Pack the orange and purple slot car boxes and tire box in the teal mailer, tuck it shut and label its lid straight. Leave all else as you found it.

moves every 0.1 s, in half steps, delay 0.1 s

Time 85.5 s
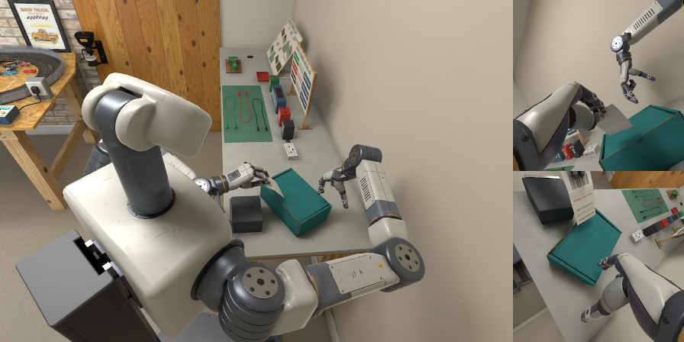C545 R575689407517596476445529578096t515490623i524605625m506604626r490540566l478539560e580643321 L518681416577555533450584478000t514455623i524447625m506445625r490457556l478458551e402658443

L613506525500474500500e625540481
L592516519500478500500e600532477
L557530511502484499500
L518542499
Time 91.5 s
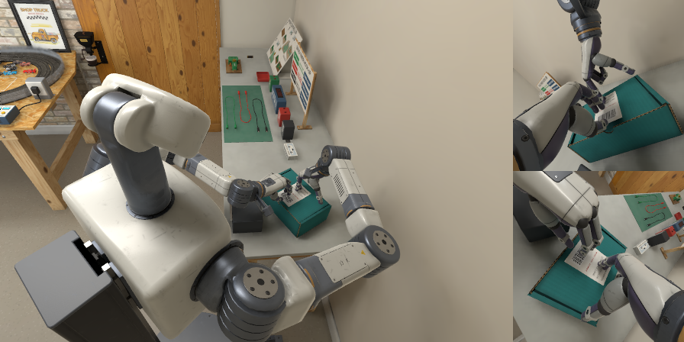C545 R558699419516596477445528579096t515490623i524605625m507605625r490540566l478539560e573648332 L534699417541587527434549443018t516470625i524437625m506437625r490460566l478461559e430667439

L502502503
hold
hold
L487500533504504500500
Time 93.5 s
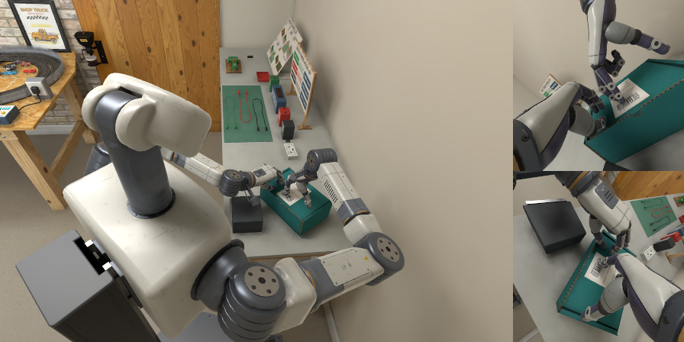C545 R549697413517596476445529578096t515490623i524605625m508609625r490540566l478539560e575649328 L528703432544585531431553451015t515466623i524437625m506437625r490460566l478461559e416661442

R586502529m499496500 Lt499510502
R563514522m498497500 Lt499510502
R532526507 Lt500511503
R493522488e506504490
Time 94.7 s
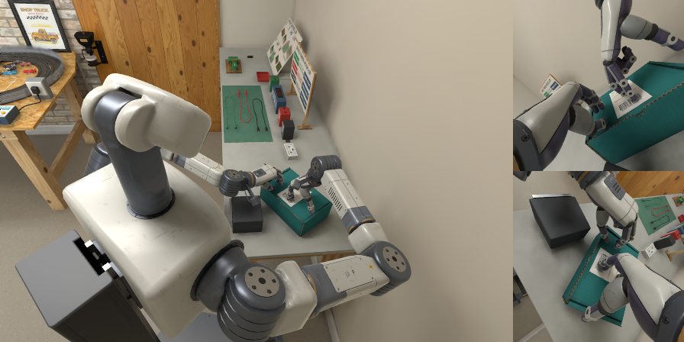C545 R548700407517596477445528579096t515490623i524605625m505603625r490540566l478539560e577650322 L528702432544584531431554451016t515468624i524437625m506437625r490460566l478461559e416661443

hold
R497506495 Lt500515502
R498506497 Lt500515502
hold
R502492496m502502500 L497496499t500516501
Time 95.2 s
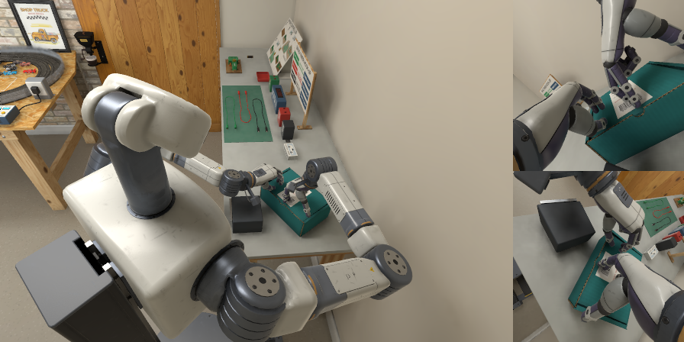C545 R545700405517596477445528579096t515490623i524605625m506604625r490540566l478539560e577651321 L528702432544584531431554451016t515468624i524437625m506437625r490460566l478461559e416661443

R506466494m502502501 L495472499
R521442488m501500500 L483450498t500526499i500489500m500489500e487470514
R537434481m499499500 L462436499t500512499e468460516
R557434470 L441436497t500498499i500491500e448458514
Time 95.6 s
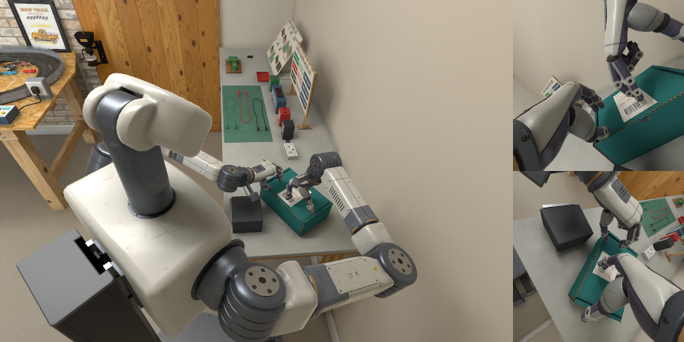C545 R548693403517596476445529578096t515490623i524605625m508605625r490540566l478539560e578648320 L526696432543585531431553451043t515489625i524431625m506431625r490460566l478461559e415659444

R568432466m499499500 L427436498t500490500e432456509
R573432463 L420436497
R576432464 L418434498
R559448471 L435450498t500498500
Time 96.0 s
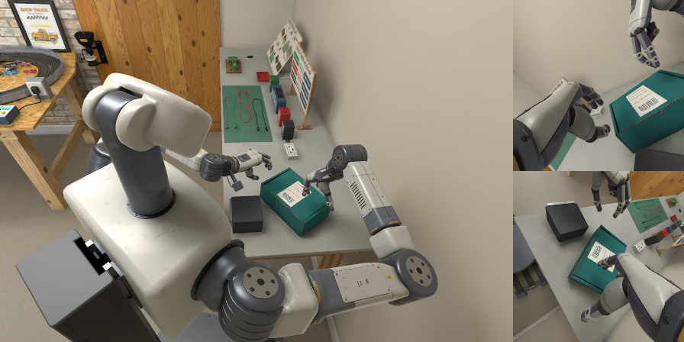C545 R561680396517596476445529578096t515490623i524605625m506604625r490540566l478539560e583641313 L511683431543585531431553451041t515482624i524426625m506426625r490460566l478461559e402650446

R532470484 L467474498
hold
hold
hold
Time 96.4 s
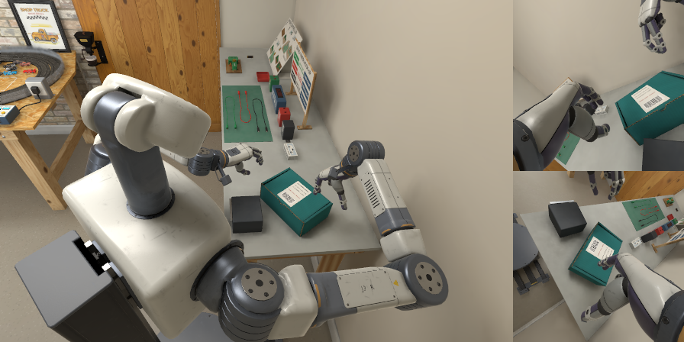C545 R567674393517596476445529578096t515490623i524605625m506604625r490540566l478539560e584638309 L505678431543585531431553451040t515481624i524426625m506426625r490460566l478461559e393645445

L500500500
hold
L497498499
L497498499
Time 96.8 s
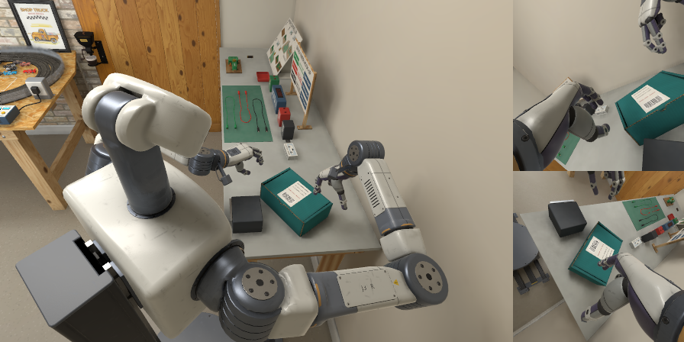C545 R567674393517596476445529578096t515490623i524605625m506604625r490540566l478539560e584638309 L505678431543585531431553451040t515481624i524426625m506426625r490460566l478461559e394645445

R498502501 L497498499
hold
R499500498 L499500498
hold
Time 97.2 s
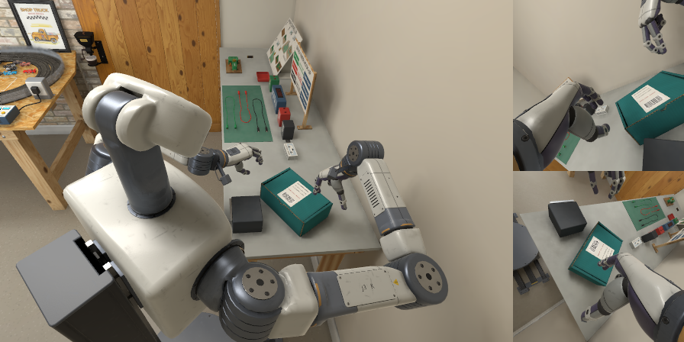C545 R567674394517596476445529578096t515490623i524605625m506604625r490540566l478539560e584638309 L504678431543585531431553451040t515481624i524426625m506426625r490460566l478461559e393645445

hold
hold
hold
hold
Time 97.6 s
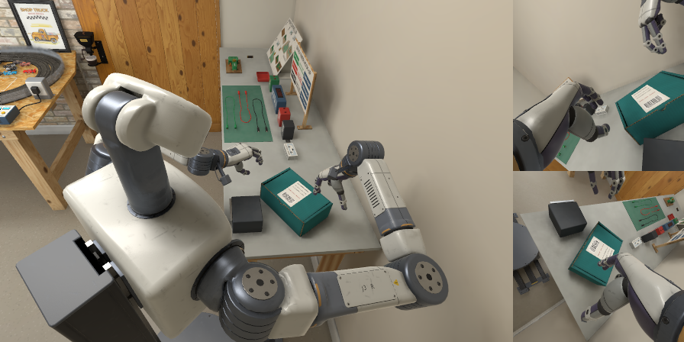C545 R567674393517596476445529578096t515490623i524605625m506604625r490540566l478539560e584638309 L504678431543585531431553451040t515481624i524426625m506426625r490460566l478461559e393645445

hold
hold
hold
hold
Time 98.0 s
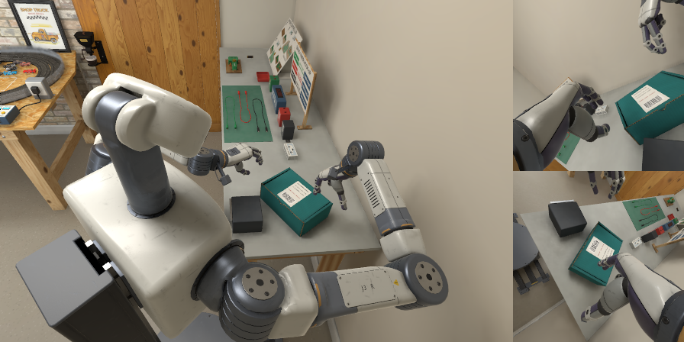C545 R567674393517596476445529578096t515490623i524605625m506604625r490540566l478539560e584638309 L504678431543585531431553451040t515481624i524426625m506426625r490460566l478461559e393645445

done
